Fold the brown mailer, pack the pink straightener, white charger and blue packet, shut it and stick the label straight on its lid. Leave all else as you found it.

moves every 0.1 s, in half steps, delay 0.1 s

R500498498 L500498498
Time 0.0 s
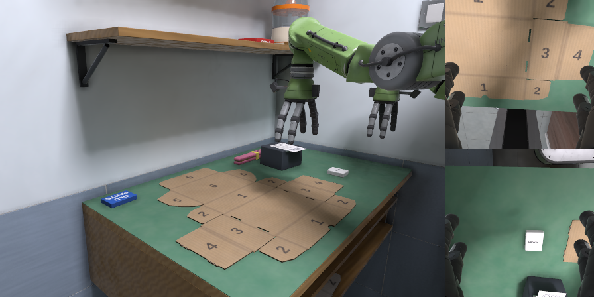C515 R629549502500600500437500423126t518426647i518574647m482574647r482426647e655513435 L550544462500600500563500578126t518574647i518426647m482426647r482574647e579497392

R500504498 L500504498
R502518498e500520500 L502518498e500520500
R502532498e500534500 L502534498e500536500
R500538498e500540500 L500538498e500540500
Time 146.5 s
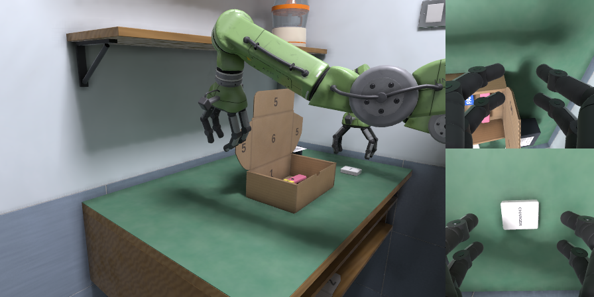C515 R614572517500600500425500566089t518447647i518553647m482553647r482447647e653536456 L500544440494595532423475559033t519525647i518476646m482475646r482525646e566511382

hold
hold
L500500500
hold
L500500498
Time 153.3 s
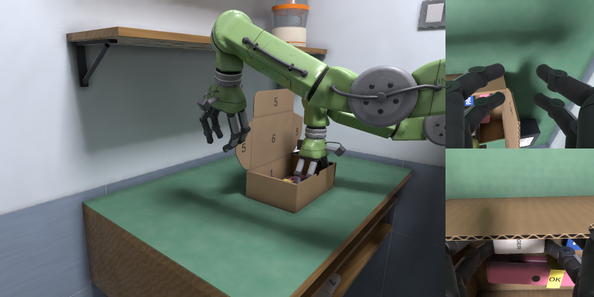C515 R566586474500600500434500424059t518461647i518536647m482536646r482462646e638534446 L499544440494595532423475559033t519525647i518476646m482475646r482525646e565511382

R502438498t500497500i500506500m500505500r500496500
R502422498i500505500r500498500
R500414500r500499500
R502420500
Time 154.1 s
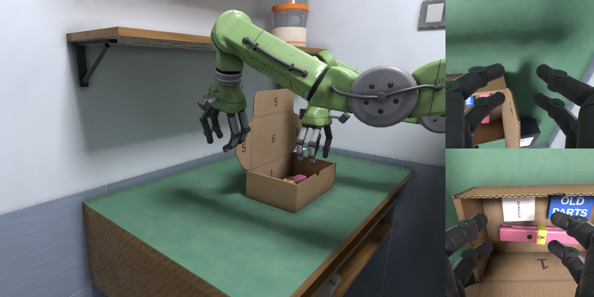C515 R566563474500600500434500424068t518458647i518542647m482541646r482458646e634526447 L499544440494595532423475559033t519525647i518476646m482475646r482525646e565511382

R500498498500494500500t500503500i500497500m500497500r500503500
R488500493502468498500t500509500i500492500m500492500r500508500
R473500490504438498500t500512500i500488500m500488500r500512500
R465500486504424500500t500512500i500488500m500488500r500512500
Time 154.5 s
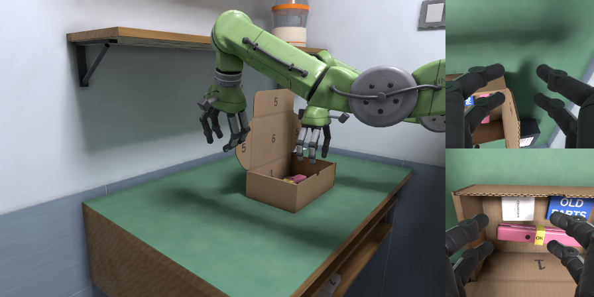C515 R564564474501600501447501415059t518463647i518538647m482537646r482463647e632524447 L499544440494595532423475559033t519525647i518476646m482475646r482525646e565511382

R465500484504422500500t500502500i500496500m500496500r500504500
R465500484506422500500t500506499i500490498m500491498r500509498
R465498486506422502500t500503500i500497500m500497500r500503500
R467500486504422502500t500505499i500494499m500495499r500505499 L504498500
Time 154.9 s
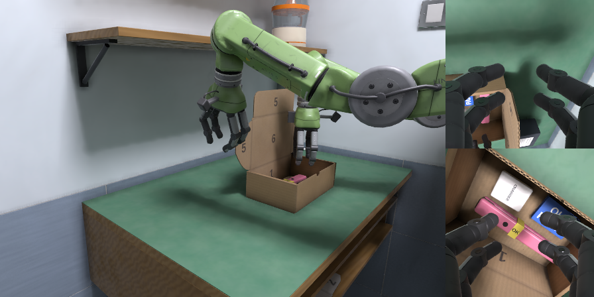C515 R556564471500600505502505400040t518471646i518527646m482527646r482473646e627522446 L499544440494595532423475559033t519525647i518476646m482475646r482525646e565511382

R467500486504420504500t500501501i500501501m500500501r500500501
R467500486504420504500
R467504488504426504500m500501501
R472524498502452504500e488490501 Le498502502
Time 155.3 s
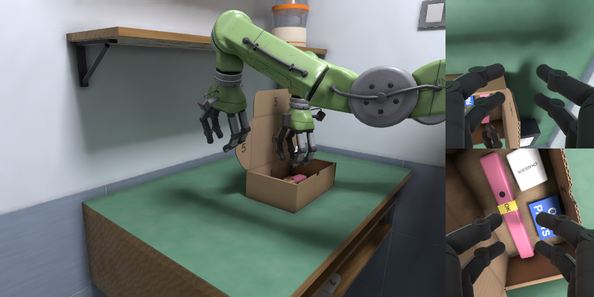C515 R549564468496600507551508415036t518474647i518526646m482526646r482474646e624520445 L499544440494595532423475559033t519525647i518476646m482475646r482525646e566511382

R476546505500478504500
R484558507500494502500
R494560504
R502552502
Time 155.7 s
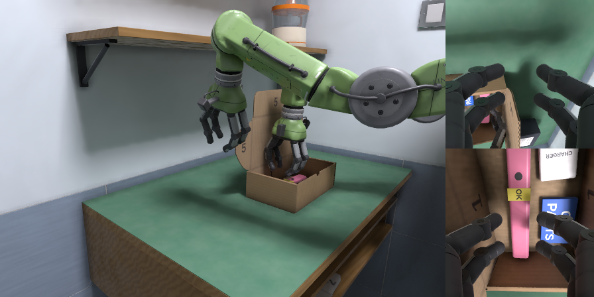C515 R543573468493600506570509429037t518474647i518527647m482526647r482474647e622520446 L499544440494595532423475559033t519525647i518476646m482475646r482525646e565511382

R504542502
R504532502500500502500
R504522500
R502510500
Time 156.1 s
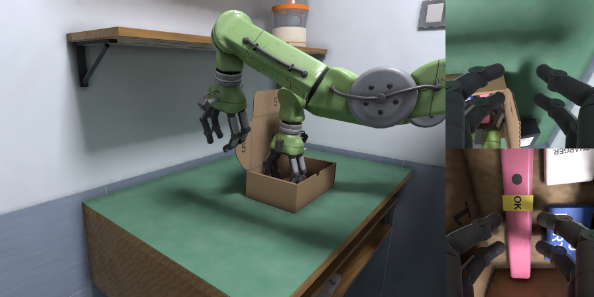C515 R543582469493600506570509429037t518474647i518527647m482526647r482474647e623523446 L499544440494595532423475559033t519525647i518476646m482475646r482525646e565511382

hold
hold
hold
R502500500t500506500i500495500m500495500r500505500
hold
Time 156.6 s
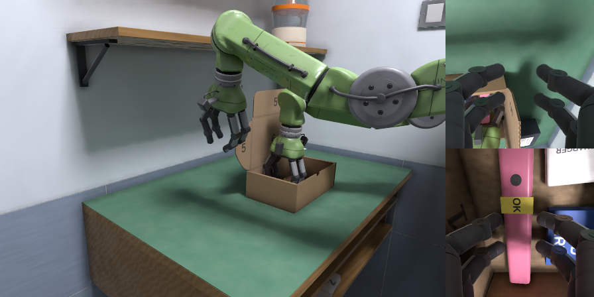C515 R543584469493600506570510429037t518474647i518526647m482526647r482474647e623523446 L499544440494595532423475559033t519525647i518476646m482475646r482525646e565511382

R502502500t500506500i500495500m500495500r500505500
R504502500t500500499i500495500m500495500r500505500
Ri500499500m500499500r500502500
Rt500506498i500494498m500494498r500506498
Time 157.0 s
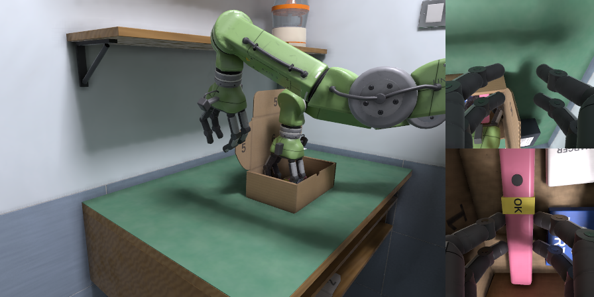C515 R543584469493600506570510429028t518478647i518522647m482522647r482478647e623523446 L499544440494595532423475559033t519525647i518476646m482475646r482525646e565511382

R504500502500498500500t500512497i500490496m500490496r500512496
R506500504500496500500t500514496i500485495m500485495r500516494
R508500505500496500500
R508498505500496500500i500485495m500485495
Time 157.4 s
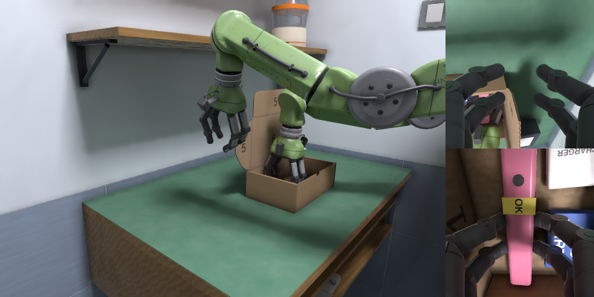C515 R544584469493600506571509431025t518480646i518521646m482521646r482480646e623523446 L499544440494595532423475559033t519525647i518476646m482475646r482525646e565511382

R508498505500494500500
R506498506
R504498504
R502498502502498500500
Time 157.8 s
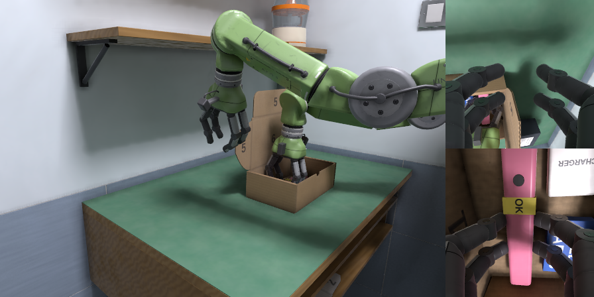C515 R545584470493600506573509432025t518480646i518521646m482521646r482480646e624524446 L499544440494595532423475559033t519525647i518476646m482475646r482525646e565511382

R502498500
hold
Rt500508497i500488496m500489496r500511496
Rt500503499i500496499m500496499r500504499
Rt500499500i500501500m500501500r500499500
Rt500499500i500501500m500501500r500499500
Rt500498500i500502500m500502500r500498500
Rt500498500i500502500m500502500r500498500
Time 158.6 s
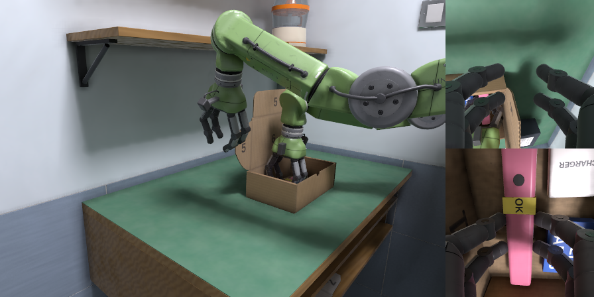C515 R545584470493600507574510433029t518478647i518523647m482523646r482477646e624523446 L499544440494595532423475559033t519525647i518476646m482475646r482525646e565511382

Rt500497500i500503500m500503500r500497500
Rt500497500r500498500
Ri500501500
Rr500499500
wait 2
R502492500
R504472500
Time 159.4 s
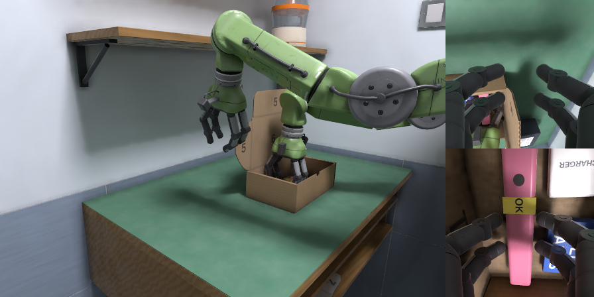C515 R545584470493600507574510433035t518474647i518526647m482525646r482474647e624523446 L499544440494595532423475559033t519525647i518476646m482475646r482525646e565511382

R506446498
R514424495
R522414497
R539422516498500502500
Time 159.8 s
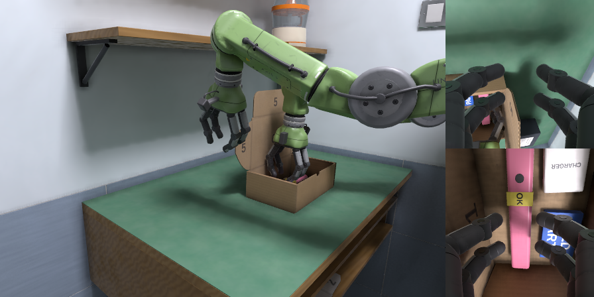C515 R546574470493599507574510433035t518474647i518526647m482525646r482474647e625522446 L499544440494595532423475559033t519525647i518476646m482475646r482525646e565511382

R556440539498500504500
R574458564498500506500
R585470579497500508500
R589476585497500510500
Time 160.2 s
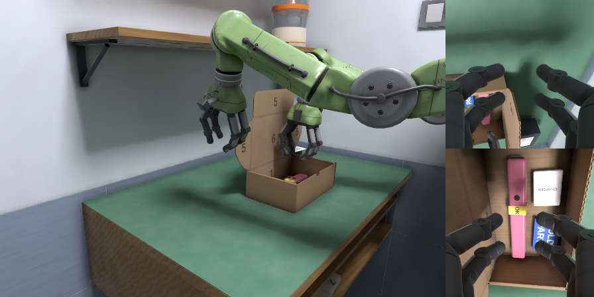C515 R559560479488599506573513433035t518474647i518526647m482526646r482474647e636522448 L499544440494594532423475559033t519525647i518476646m482475646r482525646e565511382

R587478585499500510500
R584478589498500508500
R578480593498500508500
R574480596499500510500
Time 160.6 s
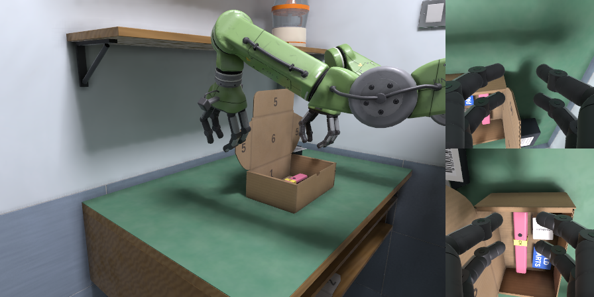C515 R574556495481598504572517433035t518474647i518526647m482525646r482474647e645522451 L499544440494595532423475559033t519525647i518476646m482475646r482525646e565511382

R566478596499500510500
R538474592499500510500
R503468584501500510500
R461460575501500510500
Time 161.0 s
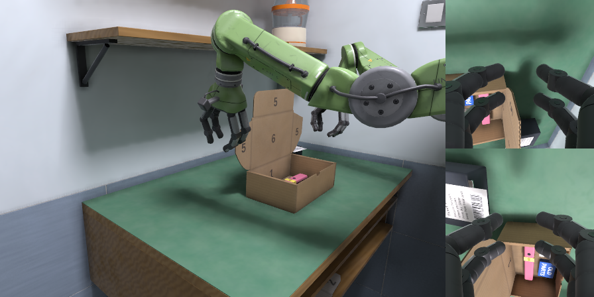C515 R587551515473596502571521433035t518474647i518526647m482525646r482474647e648520458 L499544440494595532423475559033t519525647i518476646m482475646r482525646e565511382

R434456564500500508500
R450468539500500506500
R481486511
hold
